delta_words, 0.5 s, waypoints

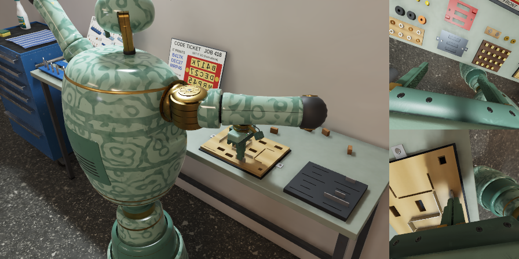R 144 771 1018, 0 100 0, -66 0 -75, 1. L -356 458 1497, 0 100 0, 83 0 -56, 110. Base. Camera 1692, -2 54 84, 100 3 0

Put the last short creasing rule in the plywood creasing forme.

R down 11 tipaway 0 close 1 L right 0 B500500500
